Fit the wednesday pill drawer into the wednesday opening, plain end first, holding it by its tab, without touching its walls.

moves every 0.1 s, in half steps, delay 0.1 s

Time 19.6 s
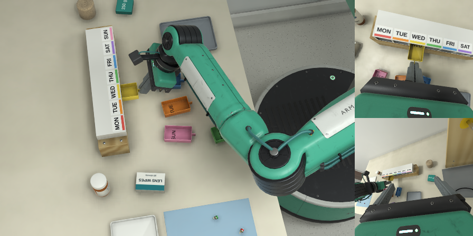C564 R477742499434562458469529591110e551762589 L466795418453588492484500599001e538732343

L466498492
L473498495
L479496496
L487496496
L491498497
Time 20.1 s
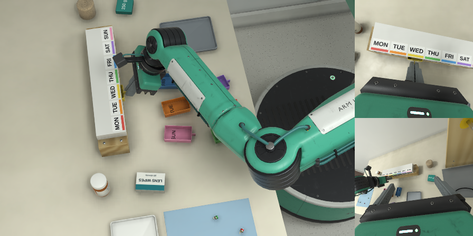C564 R477742499434562458469529591110e551761589 L457795416453588492484500599001e536731345

L495498497
hold
L497498496
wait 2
L500498498
L502498498500500502523
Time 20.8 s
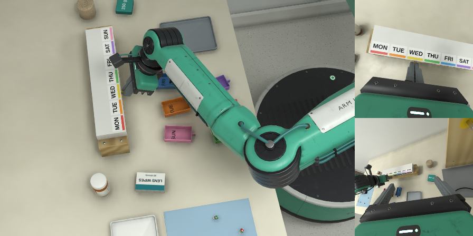C564 R477742499434562458469529591110e551761589 L456795416453588492484500599001e536731346

hold
hold
hold
hold
L512496500
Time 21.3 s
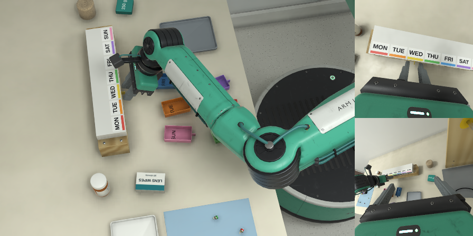C564 R477742499434562458469529591110e551761589 L456795416453588492484500599024e536731346

L523492502
L533484504
L541476505
L550466508
L554456507
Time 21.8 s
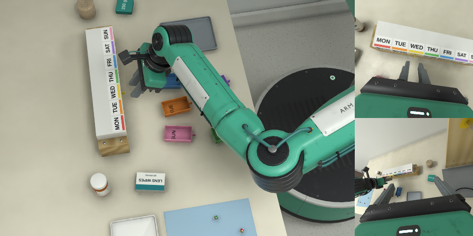C564 R477742499434562458469529591110e551761589 L462792417453588492484500599024e537731343

L550452508e502472487
L541452505
L531458503
L523468502
L513482502
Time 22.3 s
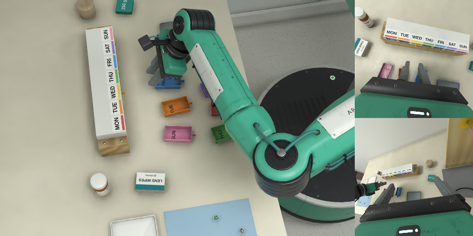C564 R477742499434562457469529591110e551762589 L473781419453588492484500599024e539725339

hold
hold
hold
hold
hold
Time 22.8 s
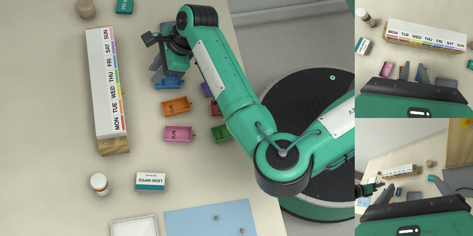C564 R477742499434562458469529591110e551762589 L475779419453588492484500599024e539724339

hold
hold
hold
hold
